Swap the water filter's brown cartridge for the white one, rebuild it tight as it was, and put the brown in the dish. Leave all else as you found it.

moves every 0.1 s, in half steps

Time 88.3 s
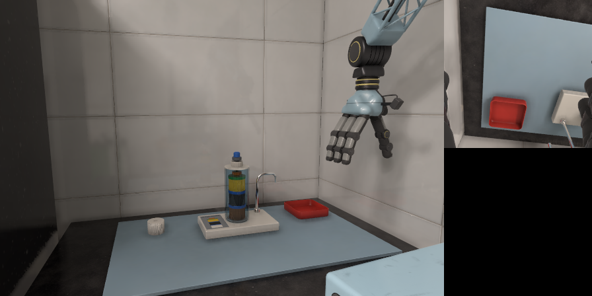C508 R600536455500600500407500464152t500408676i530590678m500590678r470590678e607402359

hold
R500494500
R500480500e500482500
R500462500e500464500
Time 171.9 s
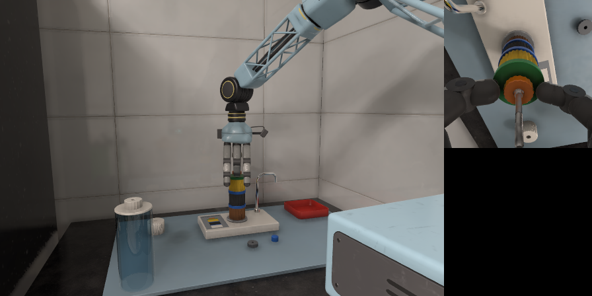C508 R512558490500600500495500400037t500469657i530597675m500529660r470599674e578433414

R501500498500598500500t500500501i500517490m500499500r500519488
R500500500500598500500i500515490r500515489
R500498500500600500500i500513490r500510492
R498498499500600500500i500510492r500507494
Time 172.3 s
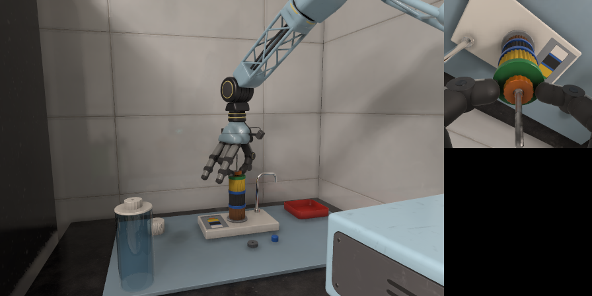C508 R512558490499600500426500433036t500469658i530620661m500528660r470621660e571429411

R498500499501602498500i500506495
R501500498501602498500r500502498
R500500500500602500500i500502498
R502500501500602500500i500501499r500501499
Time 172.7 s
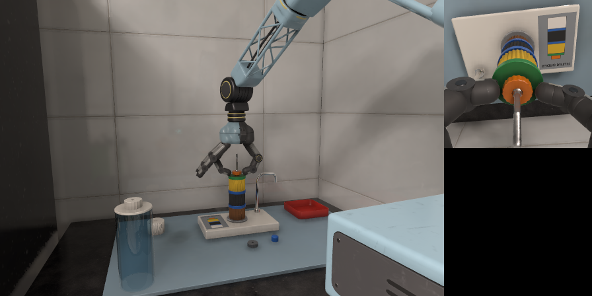C508 R511558490500600500401500489036t500469658i530624657m500528660r470624657e563426407

R500500500500602500500
R499500498500602500500
R501498498500602500500
R502500501500602500500
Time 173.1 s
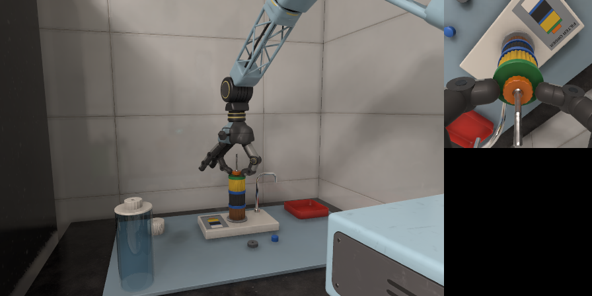C508 R512558490500600500423500564036t500469658i530624657m500528660r470624657e555425403

R500500500500602500500
R498500499500598500500
R498500499500566500500
R500500500500528500500
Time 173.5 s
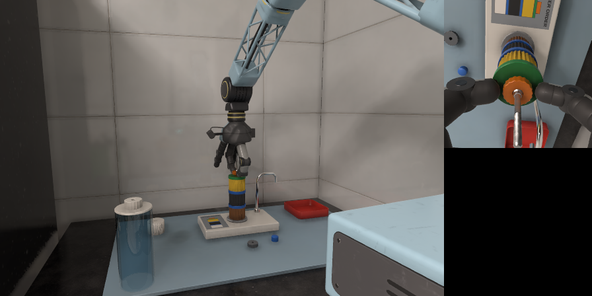C508 R511558490500600500470500595036t500469658i530624657m500528660r470624657e548425400

hold
hold
hold
Rt500503500m500497500
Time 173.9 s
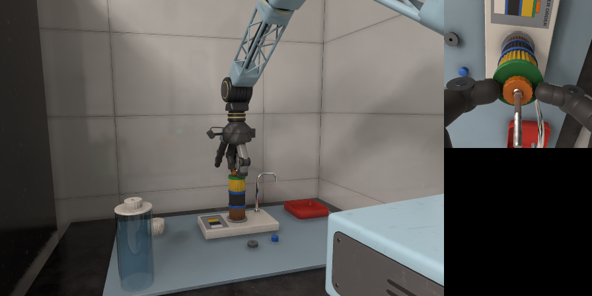C508 R511558490500600500470500595036t500469658i530624657m500528660r470624657e548425400

R500500500500496500500t500505500m500495500
R500500500500494500500t500505500m500495500
R500500500500490500500t500504500m500495500
R500500500500480500500t500500499m500498499r500500501
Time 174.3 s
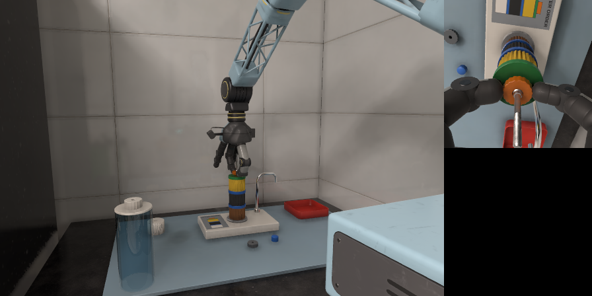C508 R511558490500600500466500594028t500473658i530624657m500524660r470624657e548425400

R500500500500464500500t500503498i500496504m500493497r500497503
R502500501501438498500t500506496i500493506m500488493r500493506
R502500501500414500500t500507496i500493506m500487493r500493506
R501498498500400500500t500508497i500492506m500486494r500492506
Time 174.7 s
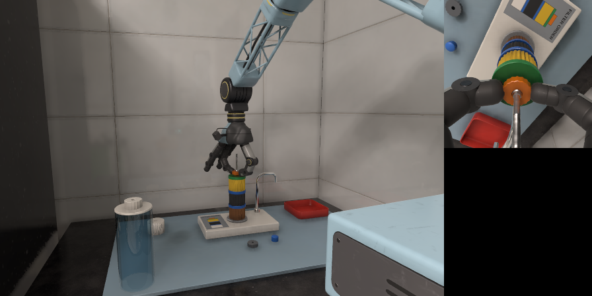C508 R511558490500600500432500574025t500474657i530619662m500522659r470619661e552425402

R502498499500398500500i500492506m500487495r500492506
R502498499500396500500i500492506r500492506
R502498501500396500500t500508497i500492505r500492505
R502498501500398500500i500492505r500492505
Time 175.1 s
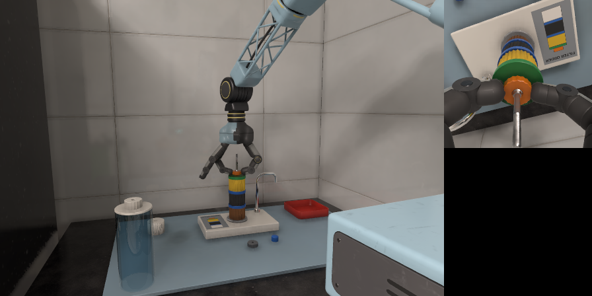C508 R511558490500600500400500501024t500474657i530609669m500522659r470609669e560426406

R500498500500398500500i500492505r500492505
R500500500500398500500i500492505r500492505
R500500500500398500500t500507497i500492504r500492505
R500500500500398500500
